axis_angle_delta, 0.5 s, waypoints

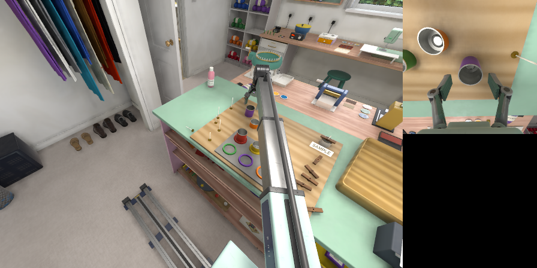R 838 558 96, 0 0 -100, 0 100 0, 75. Base. Camera 13 225 724, 49 47 -74, 69 -73 0

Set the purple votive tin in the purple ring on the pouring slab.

position: 0.1 0.1 -1.2; rotation: 0.67 -0.74 -0.01 0.2
base: 0.0 0.0 0.0
